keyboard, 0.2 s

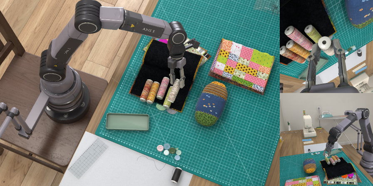R 126 1453 679, 7 90 -43, 80 -31 -51, 24. Camera 1550, 0 92 40, 100 0 0

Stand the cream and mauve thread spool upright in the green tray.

> a12 r12 s11 i4 e2 l7 x9
